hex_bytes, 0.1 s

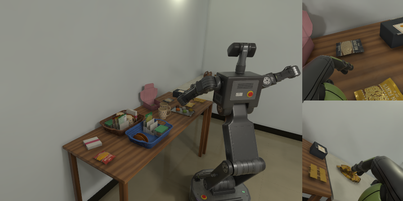R 851 598 1874, -33 82 46, -47 -57 67, 96, tips 15 -10 124, 24 103 125, 7 103 126, -10 41 66, -21 39 60. L 409 720 1964, 24 88 41, 85 1 -53, 96, tips 15 13 123, 24 -105 124, 6 -106 125, -10 -40 66, -21 -39 60. Base. Camera 830, 1 36 93, 100 -2 0

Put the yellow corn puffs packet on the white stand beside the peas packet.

8008008008008008000008008008008008008008008008008008008008008008007F880380F8007FC7F0000800800800800800800800800800800800800800800800800800800
